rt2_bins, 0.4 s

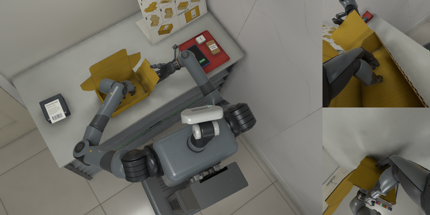R 562 -62 101, 10 96 25, -4 25 -97, 96, tips 17 -11 123, 29 103 124, 6 104 124, -18 104 121. L 525 92 21, -1 9 -100, -17 98 9, 30, tips 17 -23 124, 26 -69 124, 6 -69 125, -14 -68 121. Base. Camera -86 245 1572, 28 -18 -94, -44 -90 4

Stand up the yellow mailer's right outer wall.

0 128 128 128 128 128 128 0 128 128 128 128 128 128 128 128 128 128 128 128 127 132 129 128 128 128 139 128 132 128 129 122 127 128 126 128 128 124 128 128 128 128
